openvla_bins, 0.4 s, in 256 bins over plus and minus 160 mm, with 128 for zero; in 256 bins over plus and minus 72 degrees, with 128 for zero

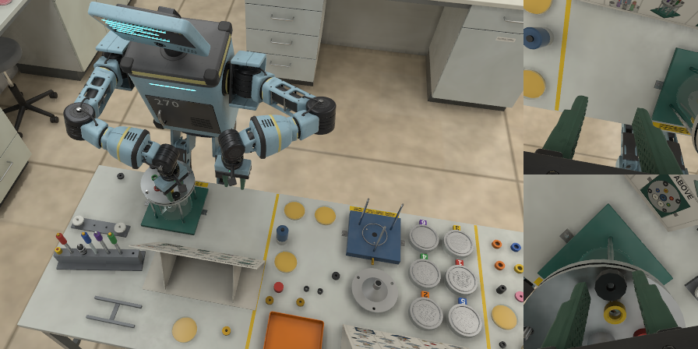R -309 69 1580, -1 58 81, -64 62 -45, 42. L -92 33 1492, 0 59 81, -98 -16 12, 45. Base. Camera 1539, 0 -59 -81

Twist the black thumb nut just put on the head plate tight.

128 128 128 128 79 60 98 128 128 128 128 128 128 104 128 128 128
